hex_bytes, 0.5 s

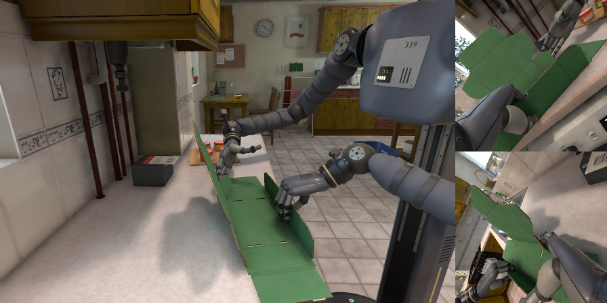R 46 298 748, 60 11 -79, -74 45 -50, 96, tips 15 -36 106, 16 130 107, 2 127 110, -13 131 104, -30 124 85. L 148 369 583, -27 96 1, 95 27 -12, 0, tips 15 -40 123, 20 -54 124, 4 -50 125, -12 -47 120, -27 -51 109. Base. Camera 1305, 0 32 95, 100 1 0

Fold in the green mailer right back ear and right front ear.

8A17FA7C78928AB98E00080080080086D7F78128198297EE8008008008008008008037FC802800800800FFF800800800800800800800800800800800800800800800800800800
